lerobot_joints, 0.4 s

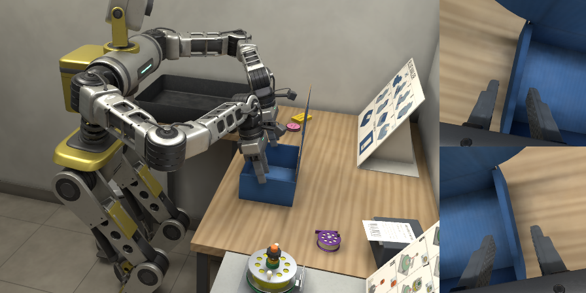R joints 81 34 -84 103 66 -86 69, 493 -109 95, 31 0 -95, 0 -100 0, 44. L joints 89 33 -94 102 71 -80 72, 494 106 94, 31 0 -95, 0 -100 0, 34. Torso joints 330. Base. Camera 625 -1218 775, -20 86 -47, 97 24 3
{"right_j1.pos": 80.6, "right_j2.pos": 33.5, "right_j3.pos": -83.9, "right_j4.pos": 102.8, "right_j5.pos": 65.8, "right_j6.pos": -86.1, "right_j7.pos": 69.2, "right_grip.pos": 40, "left_j1.pos": 88.9, "left_j2.pos": 32.9, "left_j3.pos": -94.4, "left_j4.pos": 102.3, "left_j5.pos": 70.9, "left_j6.pos": -79.6, "left_j7.pos": 71.8, "left_grip.pos": 31, "t1.pos": 330.2, "forward.pos": 0.0, "left.pos": 0.0, "turn_left.pos": 0.0}

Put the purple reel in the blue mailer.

{"right_j1.pos": 82.6, "right_j2.pos": 45.6, "right_j3.pos": -79.1, "right_j4.pos": 105.4, "right_j5.pos": 73.7, "right_j6.pos": -88.5, "right_j7.pos": 56.9, "right_grip.pos": 88, "left_j1.pos": 91.9, "left_j2.pos": 42.4, "left_j3.pos": -87.4, "left_j4.pos": 100.1, "left_j5.pos": 88.2, "left_j6.pos": -83.9, "left_j7.pos": 57.7, "left_grip.pos": 22, "t1.pos": 330.2, "forward.pos": -0.1, "left.pos": 0.0, "turn_left.pos": 0.0}
